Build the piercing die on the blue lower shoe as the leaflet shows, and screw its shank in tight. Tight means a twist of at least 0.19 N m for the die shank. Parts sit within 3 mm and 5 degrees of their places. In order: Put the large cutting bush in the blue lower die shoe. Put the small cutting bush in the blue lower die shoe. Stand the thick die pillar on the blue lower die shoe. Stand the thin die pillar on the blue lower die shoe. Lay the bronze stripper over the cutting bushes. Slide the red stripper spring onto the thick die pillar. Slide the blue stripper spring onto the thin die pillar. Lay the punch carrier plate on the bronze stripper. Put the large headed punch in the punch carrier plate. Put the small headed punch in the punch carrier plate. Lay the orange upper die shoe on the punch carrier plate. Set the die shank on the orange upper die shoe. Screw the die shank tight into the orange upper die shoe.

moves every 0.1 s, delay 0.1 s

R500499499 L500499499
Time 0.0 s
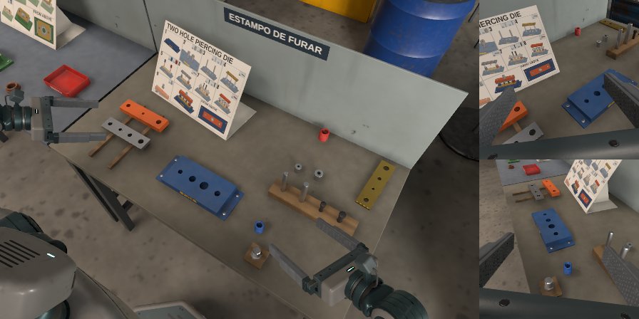C556 R530688324448544573584517551128e561732233 L398689413584543533539495408128e295726366

R499498499 L500497499
R499493499e500494501 L499493499e500493500
R499486499e500487500 L499486499e500486500
R500478498e500479500 L499478499e500479500
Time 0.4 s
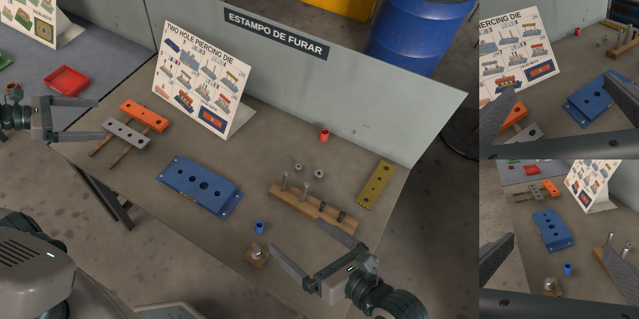C556 R530687324447544573584517551128e561731234 L398688413584543533539495408128e295725367

R500472498e501474501 L500472498e500473502
R500468498e502470502 L500468498e499469504
R500470499e502471502 L500470499e499470503
R500473499e501474501 L499472499e500473502
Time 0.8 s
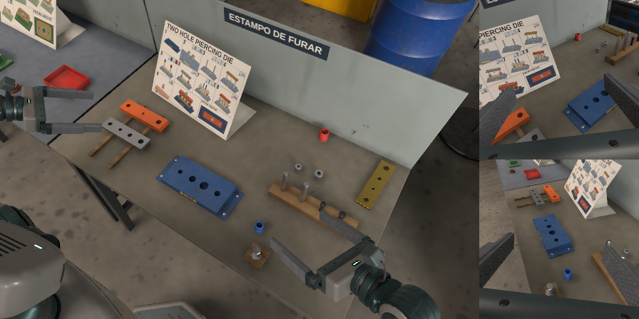C556 R530677324447544573584517551128e561722234 L398678413584543533539495408128e294717367

R499474499e500475500 L499474499e500475501
R499474499e500475500 L500474498e500475500
R499474499e500475500 L500474498e500474500
R500474499e499475501 L500474498e500474500
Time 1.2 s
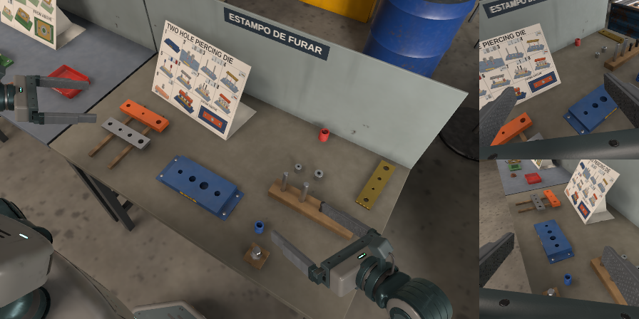C556 R530668324447544573584517551128e562713234 L398669413584543533539495408128e294707368

R500473499e500475501 L499473499e500474500
R500474498e499475500 L499474499e500475500
R500474498e500475500 L499474499e500474500
R499475498e500475500 L500474499e500474500
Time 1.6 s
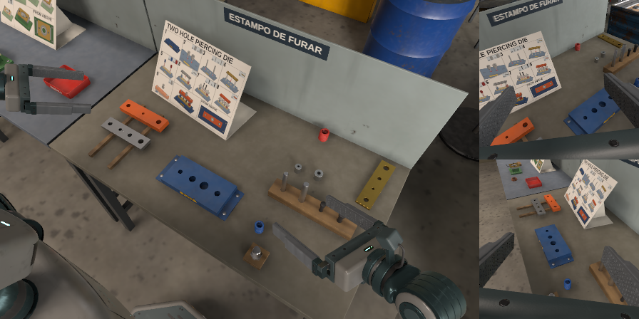C556 R530659324447544573584517551128e562704234 L398660413584543533539495408128e294698368

R499475499e500476501 L500474499e500474500
R499477499e498478500 L500477499e501477498
R500483499e496483499 L500483498e501483496
L499491498
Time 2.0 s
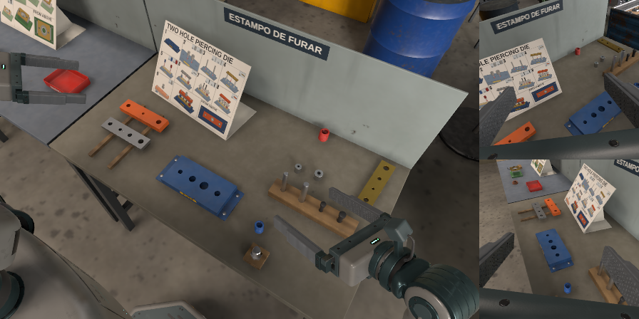C556 R530650324448544573584517551128e561695234 L398651413584543533539495408128e294689367

hold
R499498499 L499498499
hold
hold
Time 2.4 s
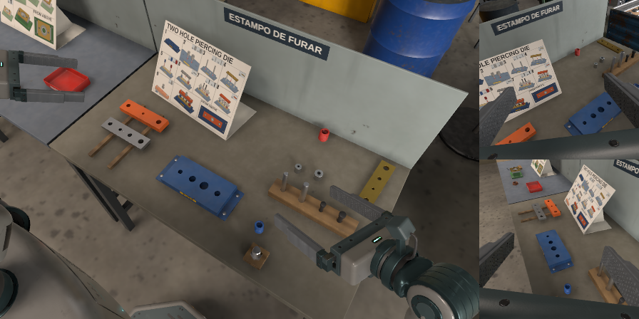C556 R530649324447544573584517551128e561693233 L398650413584543533539495408128e295687366

hold
hold
R500499498 B505496509
B515489525
B527480542
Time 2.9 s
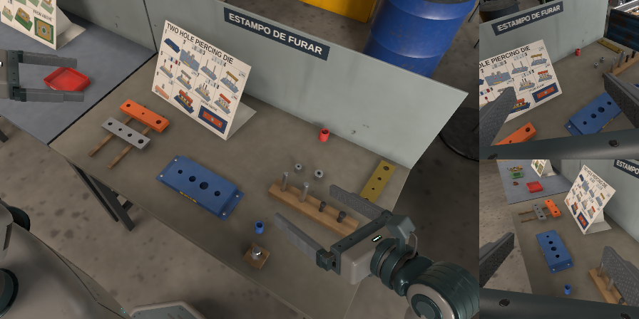C556 R529649325447544572584516552128e562693235 L397650413584543534539495408128e295687366

B535475554
B540472562
B541471563
B537474558
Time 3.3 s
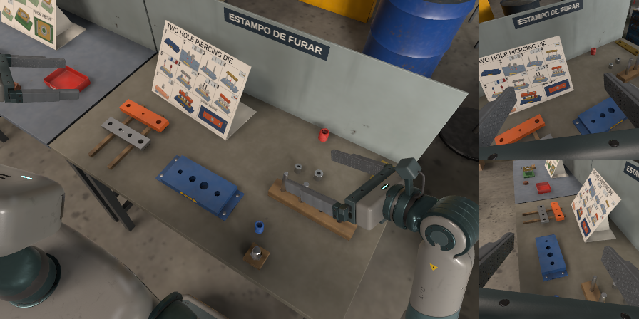C556 R536649348437544563575517564128e580693263 L392650415578543546553496415128e297687352

B529480547
B518487531
B507494513
hold
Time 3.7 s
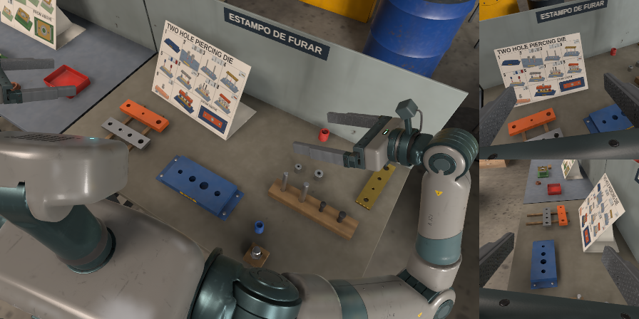C556 R538649370428544554565517574128e594693292 L386650416570544556564495423128e301687340

hold
hold
hold
hold
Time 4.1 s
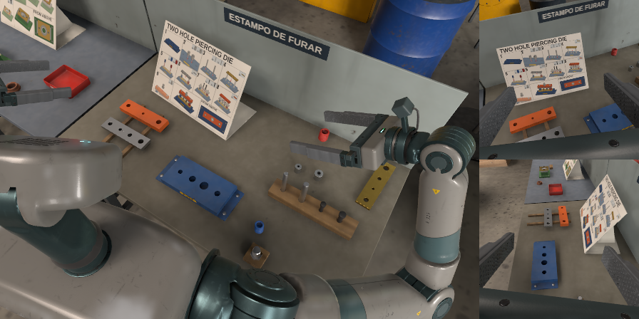C556 R537649369428544554565516574128e594693292 L384650414570543557564495424128e300687340

hold
hold
hold
hold
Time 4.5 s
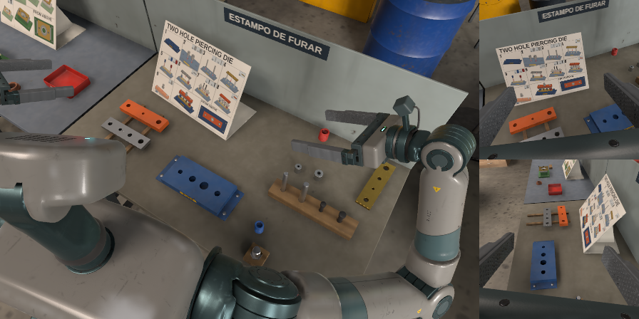C556 R538649370428544554565517574128e594693293 L385650416570543557564495424128e301687340

hold
hold
R503507501500501499500
R507517504500502498500
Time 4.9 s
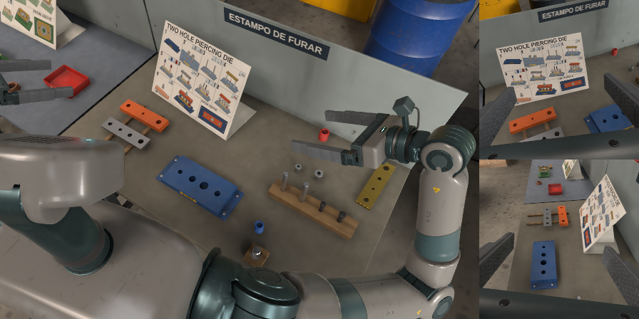C556 R538649370428544554565517574128e594693292 L385650415570543557564495424128e301687340

R514534510499503497500
R520548515499504495500
R524560519498506494500
R527566521498507493500e482528482
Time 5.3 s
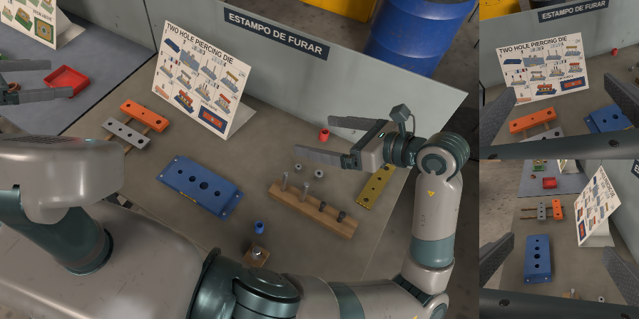C556 R542659373431547555568515572128e592698289 L385650415570543557564495424128e301687340

R528569522498507492500
R529570523498507492500
R530569524497507492500
R532567525497508492500e485517492
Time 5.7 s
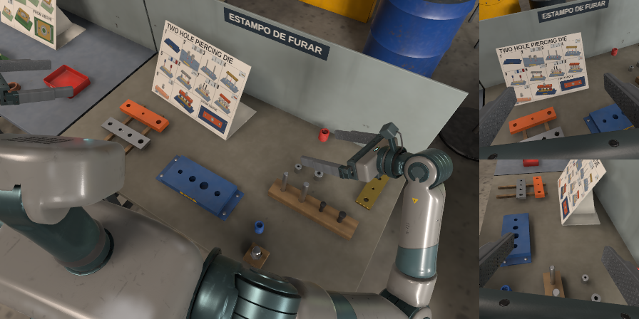C556 R551683381440554559574511566128e585707282 L385650415570543557564495424128e301687340

R532566525497508491500e486515496
R532565525497508491500e486514499
R530567523497508492500e486514499
R526567521497507493500e484515500
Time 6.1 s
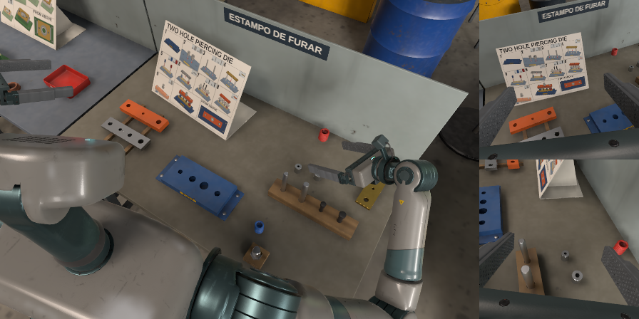C556 R562707391450561562580506559128e580713280 L385650415570543557564495424128e301687340

R520565517498506494500
R514558515498505495500
R508544511499504496500
R503528508
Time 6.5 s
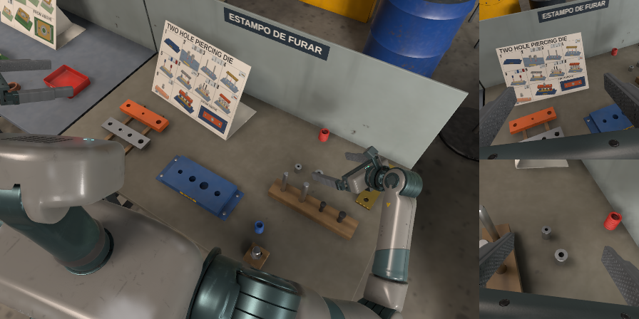C556 R570731397459566563584502554128e575718280 L385650415570543557564495424128e301687340

R500514504
R500505502500501499500
hold
hold
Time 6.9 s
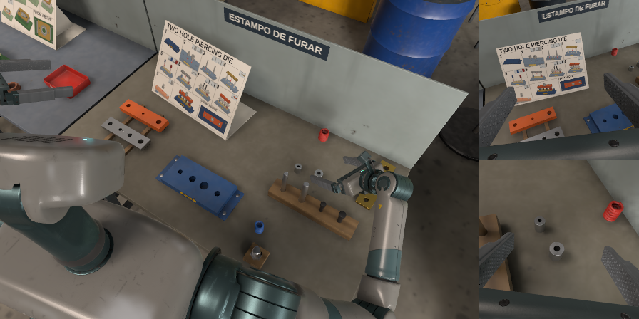C556 R570738400462567563586500552128e573720280 L385650415570543557564495424128e301687340

hold
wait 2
R500498498
hold
hold
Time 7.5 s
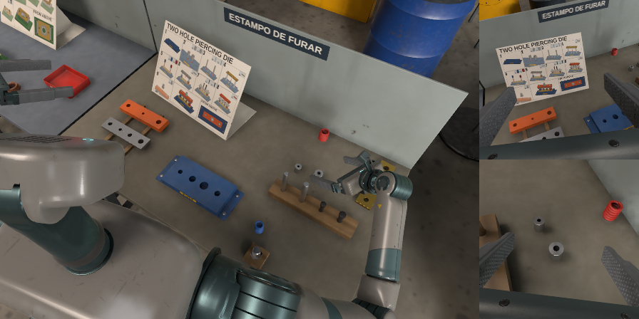C556 R571738400462568563586500551128e573720280 L385650415570543557564495424128e301687340

R500499498
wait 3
R498506502500500500479
R496513506500500500460
R493524511500500500460e487509510
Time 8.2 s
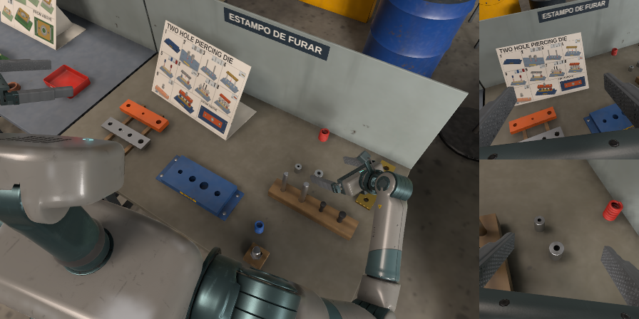C556 R571739400462568563586500551113e573720280 L385650415570543557564495424128e301687340

R491531514500500500464e484511513
R489532515e483511513
R491529513e486509512
R493521510
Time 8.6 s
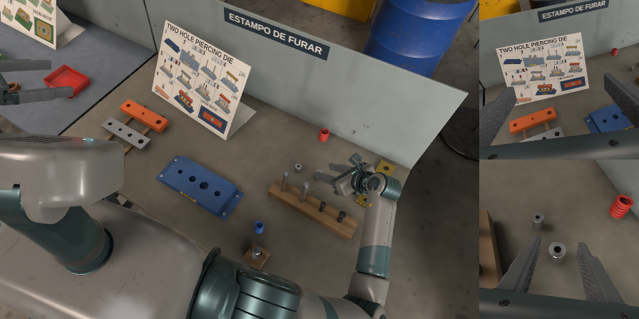C556 R568749405462568563586500552052e568723284 L385650415570543557564495424128e301687340

R496514506
R498506503
hold
hold
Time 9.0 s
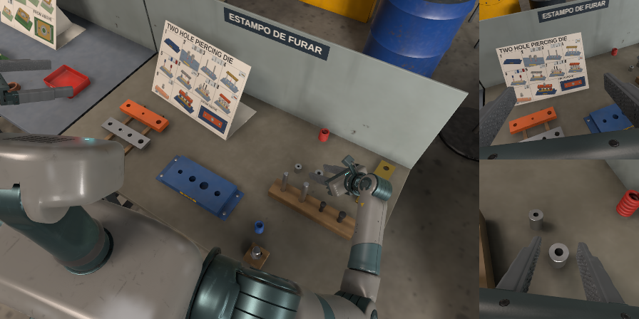C556 R566755408462568563586500552052e565725286 L385650415570543557564495424128e301687340

hold
R500499499500500501464
hold
hold
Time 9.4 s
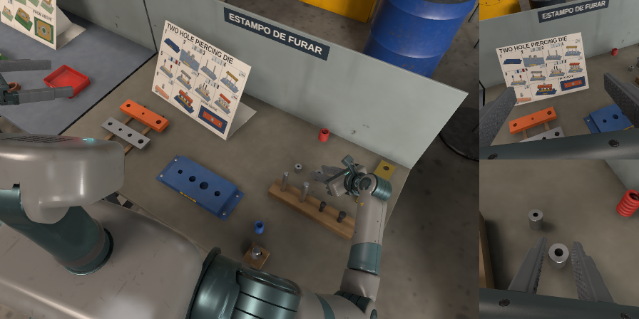C556 R566755408462568563586500552028e565725286 L385650415570543557564495424128e301687340

hold
R500497499
R500493499
R498484499
R495474498500499500500
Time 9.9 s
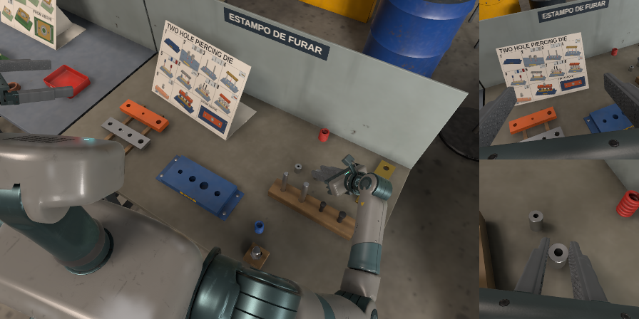C556 R565754408462568563586501551028e565725286 L385650415570543557564495424128e301687340

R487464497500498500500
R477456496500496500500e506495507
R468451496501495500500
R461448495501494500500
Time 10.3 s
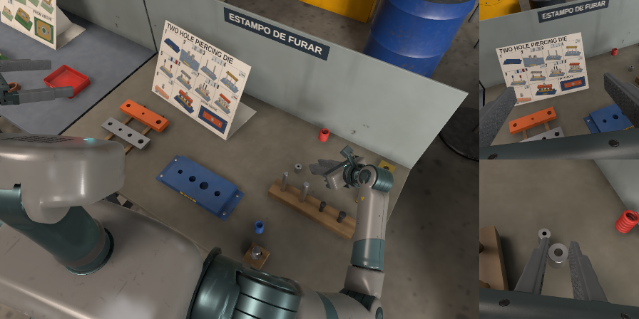C556 R560741407460568562584500554028e568723287 L385650415570543557564495424128e301687340

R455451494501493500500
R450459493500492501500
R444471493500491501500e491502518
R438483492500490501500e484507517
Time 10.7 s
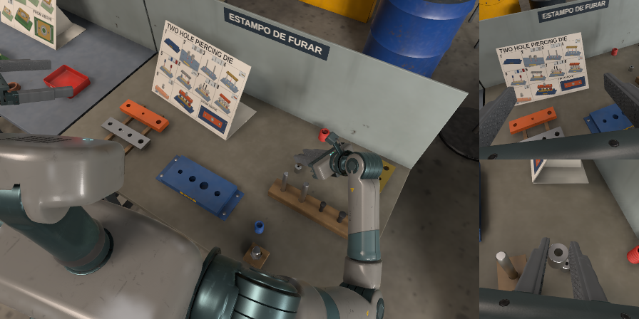C556 R544725405456568559580500560028e569721291 L385650415570543557564495424128e301687340

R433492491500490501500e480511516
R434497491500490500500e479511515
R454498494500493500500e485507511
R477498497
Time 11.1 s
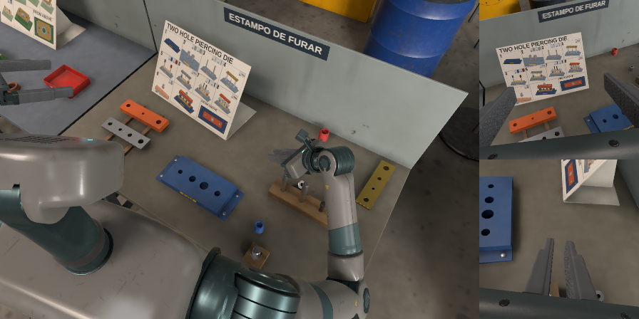C556 R521723403449568553572500569016e563724297 L385650415570543557564495424128e301687340

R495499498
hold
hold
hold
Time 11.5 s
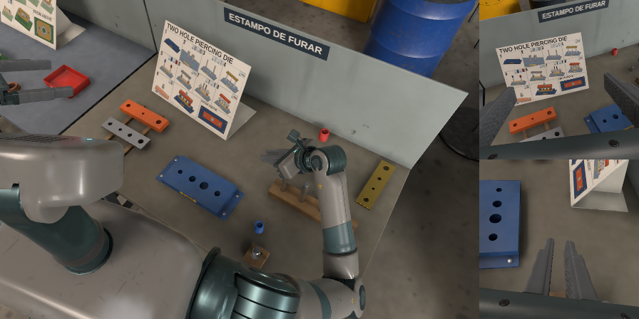C556 R518723403448568552571500570016e561725298 L385650415570543557564495424128e301687340

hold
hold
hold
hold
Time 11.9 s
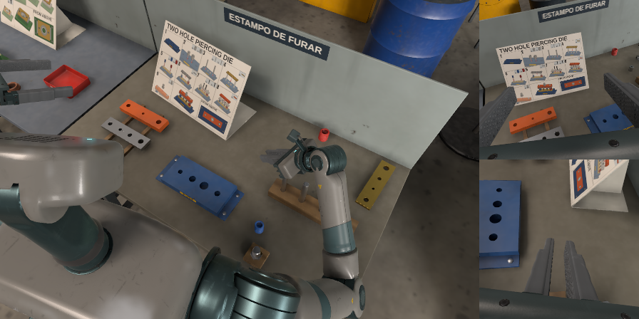C556 R518723403448568552571500571016e561725298 L385650415570543557564495424128e301687340

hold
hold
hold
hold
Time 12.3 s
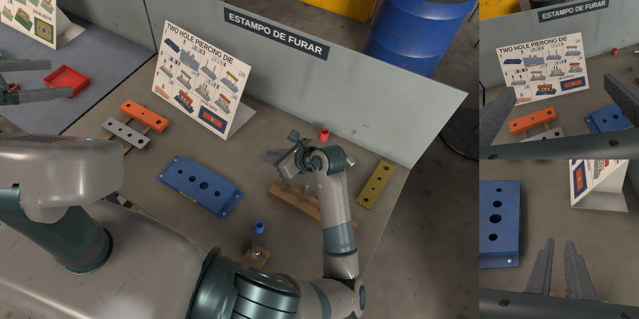C556 R518723403448568552571500570016e561725298 L385650415570543557564495424128e301687340

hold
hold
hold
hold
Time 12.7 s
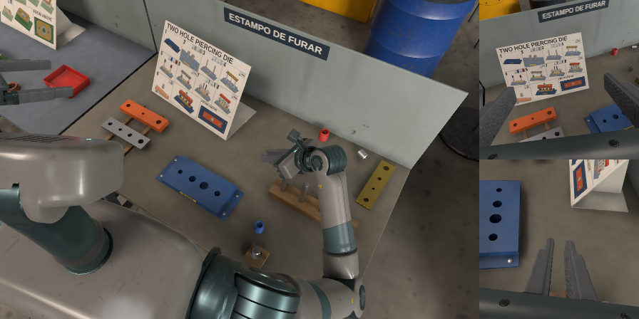C556 R518723403448568552571500570016e561725298 L385650415570543557564495424128e301687340

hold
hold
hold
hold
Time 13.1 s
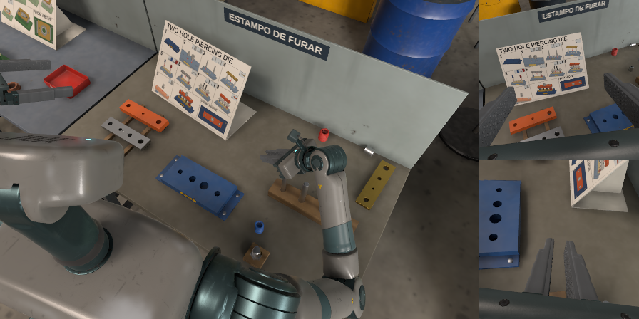C556 R518723403448568552571500570016e561725298 L385650415570543557564495424128e301687340

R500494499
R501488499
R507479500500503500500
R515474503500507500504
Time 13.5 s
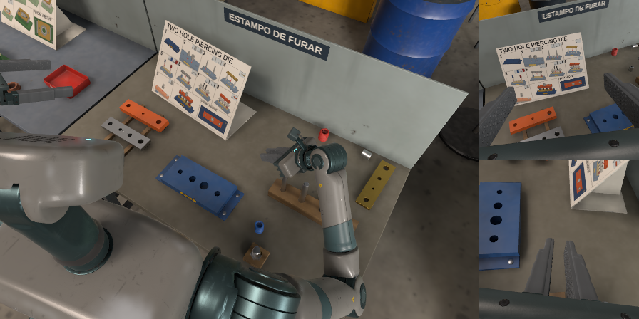C556 R518720403448568552571500570016e561724299 L385650415570543557564495424128e301687340

R531472508499514499500
R545475512499520499524e510490509
R559482515498526499500e509492505
R567488517498531499529e506494503
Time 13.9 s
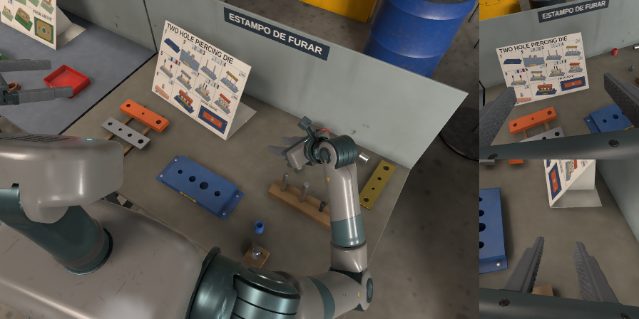C556 R529711406459569560583500556044e565721302 L385650415570543557564495424128e301687340

R572494518498533499500e505495504
R574497518498533499507e503496506
R574499517498534499500
R574500517498534499500
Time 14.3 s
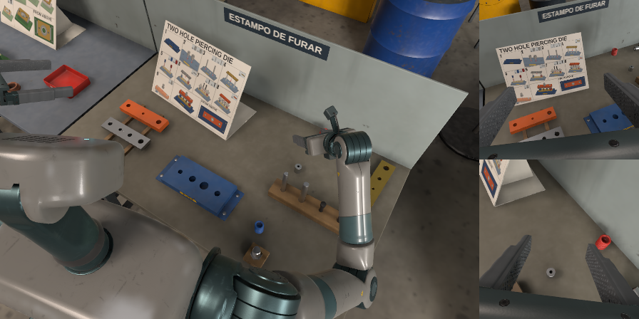C556 R554709413485571569598501521079e567719303 L385650415570543557564495424128e301687340

R573501516498534499500
R572502515498533499500e506488516
R568509513498531500500e511486511
R563519511498529500500e517484504
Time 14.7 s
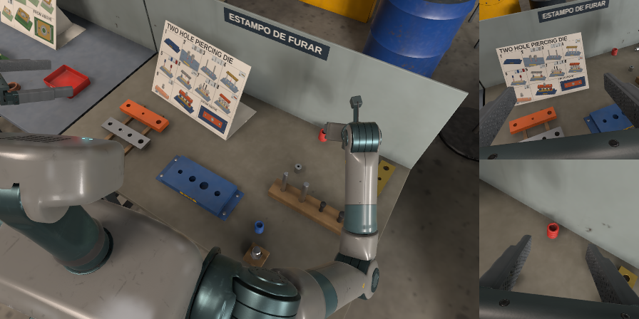C556 R580710419513573567598501480079e568716308 L385650415570543557564495424128e301687340

R554535509498525500500e516488496
R546548507499522499500e513492492
R540559506499519500500e510495490
R536563505500517500500e510494493
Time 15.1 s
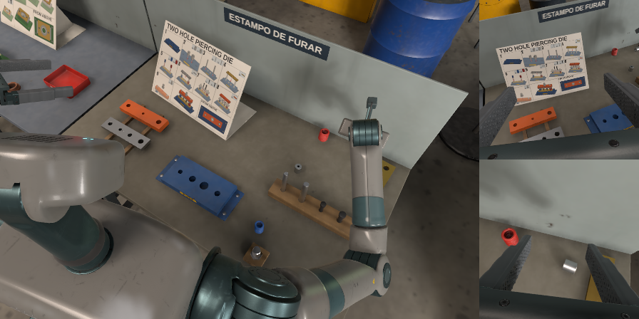C556 R599723423532575558588500452079e574711308 L385650415570543557564495424128e301687340

R531561505500515500500e509492498
R526555505500513500500e510489503
R518541504500509500500e508489506
R512527503500506500500e504492507
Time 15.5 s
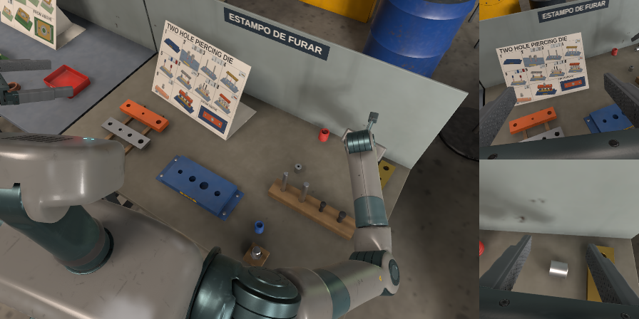C556 R609743425542575551577500437079e577708307 L385650415570543557564495424128e301687340

R505514501500503500500
hold
R500501499
hold
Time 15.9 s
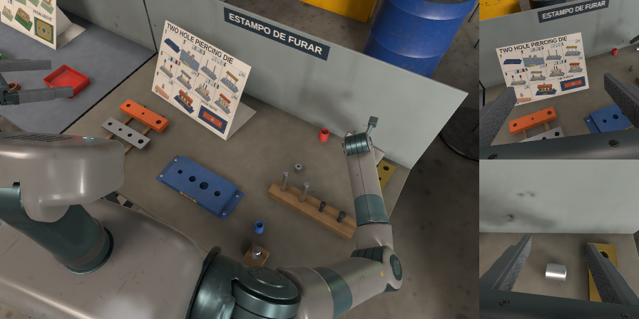C556 R612748426544575549575500433079e578707308 L385650415570543557564495424128e301687340

hold
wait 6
R497503495500500500492
R494508491500500500476
R490516486e504503487
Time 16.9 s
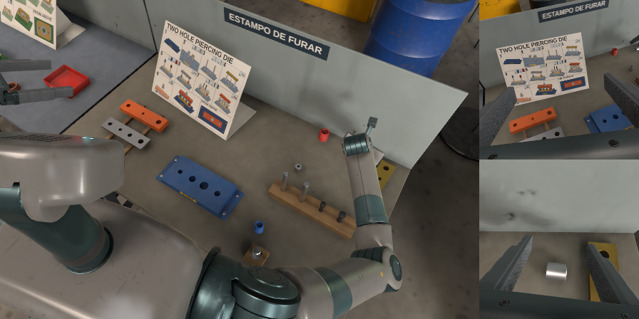C556 R611749425544575549575500434061e578707308 L385650415570543557564495424128e301687340

R489521483500500500496e507500485
R492523487e508497489
R497521493e505497496
R501516499e502498502
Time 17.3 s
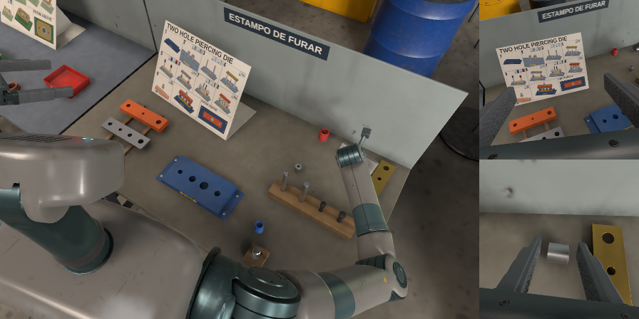C556 R607756421544575549575500434051e580707303 L385650415570543557564495424128e301687340

R503511501e500498504
hold
R501501500
hold
